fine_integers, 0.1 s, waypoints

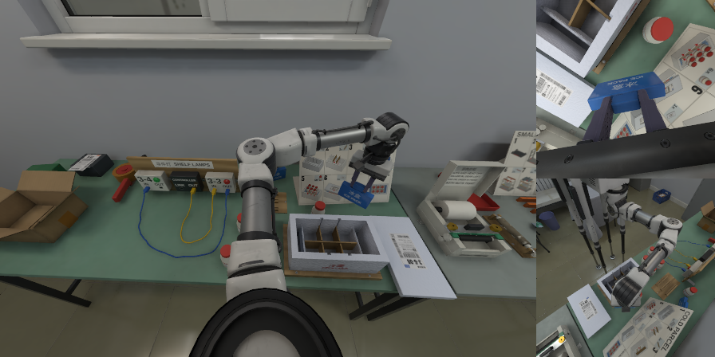R 679 -337 204, 1 -1 -100, 68 73 0, 36. Base. Camera 252 -2 662, 72 -2 -70, -3 -100 0
67941,-33680,20418,11438,29170,-36,3558,0,0,0

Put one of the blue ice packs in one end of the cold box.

65626,-33650,21657,14233,27931,-24,2888,23,-14,0
